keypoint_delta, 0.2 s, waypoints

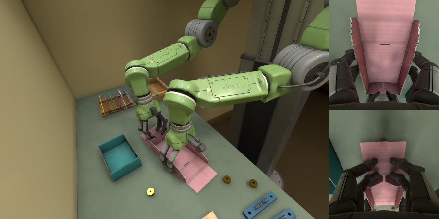R -96 466 482, 10 99 -12, 78 0 62, 23, tips 18 -20 146, 18 19 146, -18 20 147, -18 -20 147. L -4 469 363, -7 99 8, -78 0 -62, 98, tips 18 58 148, 18 -57 148, -18 -56 148, -18 57 148. Base. Camera 491, -7 59 80, 99 13 0

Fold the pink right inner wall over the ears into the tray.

R492499511503497487510497493t500500500i500500500m500500500r500499500 L500500500512500509488500491t500489501i500518501m500520501r500478501 B500500500
